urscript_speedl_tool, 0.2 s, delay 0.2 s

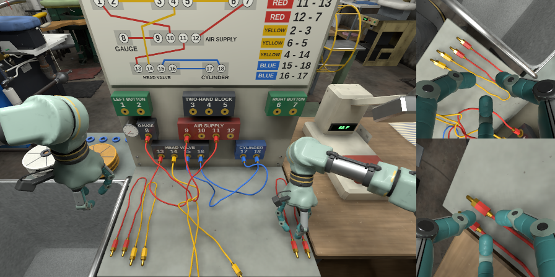R 259 601 285, -2 88 -47, 2 47 88, 27, tips 0 -22 147, 19 10 147, -19 11 146. L -287 433 293, -13 99 5, -93 -14 34, 27, tips 0 22 147, 18 -11 146, -18 -10 146. Base. Head 0 40. Camera 1533, 0 65 76, 100 0 0

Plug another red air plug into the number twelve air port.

speedl(in_tool([-0.006, -0.056, 0.078, 0.49, -0.03, -0.02]), a=5) # right
rq_move(225) # right
set_thumb([0.000, 0.025, -0.010]) # right
set_index([-0.036, -0.021, -0.014]) # right
set_middle([0.029, -0.019, -0.009]) # right
speedl(in_tool([0.000, 0.000, 0.000, 0.00, 0.00, 0.00]), a=5) # left
rq_move(206) # left
set_thumb([0.000, 0.000, 0.000]) # left
set_index([0.000, 0.000, 0.000]) # left
set_middle([0.000, 0.000, 0.000]) # left
set_base([0.000, 0.000, 0.00])
set_head([0.00, 0.00])
